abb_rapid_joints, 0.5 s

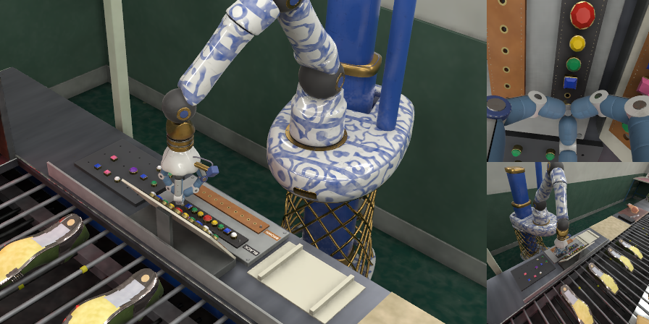R joints 9 28 -25 117 17 38 -5, 408 -204 31, -2 -2 -100, 77 -63 0, 8, tips 0 -12 132, 10 6 132, -11 6 132. Torso joints 464. Base. Camera 1563 471 1068, -75 -34 -57, -42 91 2
MoveAbsJ [8.6,28.5,-25.1,117.0,16.9,38.2,-5.2], vmax, fine, tool0;
g_MoveTo 8.0;
Set_thumb [0.0,-11.6,132.3];
Set_index [10.5,6.0,132.2];
Set_middle [-10.7,6.2,132.3];
Set_torso [464.5];
Set_base [0.0,0.0,0.0];

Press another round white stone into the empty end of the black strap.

MoveAbsJ [9.7,30.7,-23.6,117.7,18.4,35.3,-6.3], vmax, fine, tool0;
g_MoveTo 0.0;
Set_thumb [0.0,-2.6,125.3];
Set_index [-1.5,-1.0,123.2];
Set_middle [1.3,-0.9,122.4];
